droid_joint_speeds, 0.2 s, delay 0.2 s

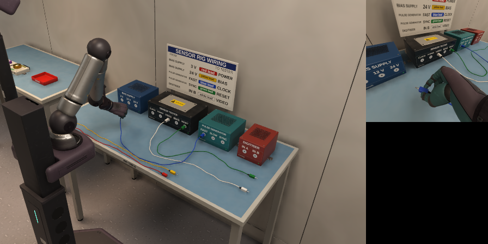R joints 8 38 34 130 53 -50 14, 505 112 95, 43 37 -82, 65 -76 0, 2, tips 15 35 124, 16 58 126, 6 45 64, -10 43 57, -22 42 52. Torso joints 759. Base. Camera -628 -1135 1077, 69 49 -53, 60 -80 3

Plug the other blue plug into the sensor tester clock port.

[-0.07, 0.17, -0.11, -0.41, 0.60, -0.22, -0.14, 1.00, 0.000, 0.000, 0.000, 0.000, 0.000, 0.000, 0.000, 0.000, 0.000, 0.000, 0.000, 0.000, 0.000, 0.000, 0.000, 0.000, 0.000, 0.000, 0.00]
